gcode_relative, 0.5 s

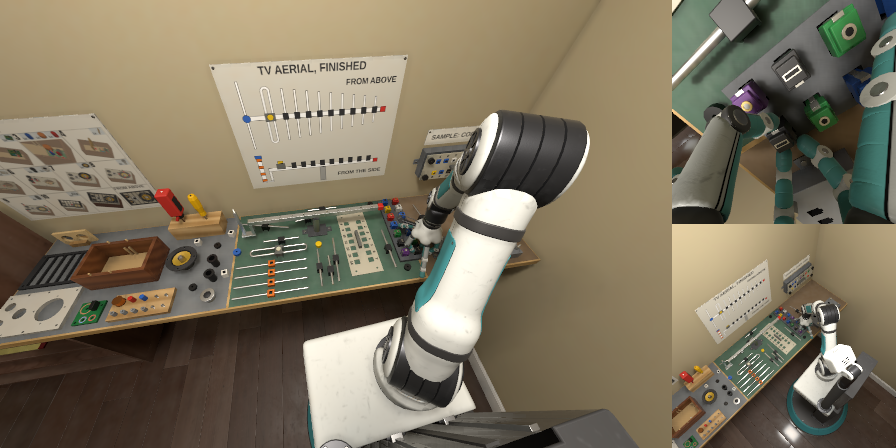R 416 -245 38, 0 0 -100, -7 -100 0, 28, tips 0 -22 147, 112 -36 130, 13 18 147, -13 18 147, -112 -36 130. Base. Camera 17 168 758, 63 -15 -77, -23 -97 0

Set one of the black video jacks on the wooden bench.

G91 G1 X0.0 Y0.0 Z0.0 A0.0 B0.0 C0.0 S6.3
M100 (thumb) 0.0 31.8 -26.3
M100 (index) -7.0 1.6 5.4
M100 (middle) -17.2 -24.2 -22.9
M100 (ring) 17.2 -23.3 -22.2
M100 (little) 7.0 1.6 5.4
